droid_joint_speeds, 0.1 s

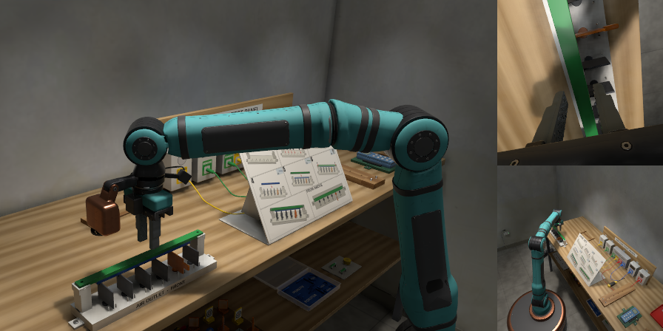R joints -53 10 87 0 83 -42, 482 565 116, 0 0 -100, -100 -8 0, 32. Base. Camera -306 1039 649, 67 -65 -36, -67 -74 6

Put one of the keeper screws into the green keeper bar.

[0.23, -0.39, 0.42, 0.00, -0.03, -0.43, 0.71, 0.000, 0.000, 0.00]
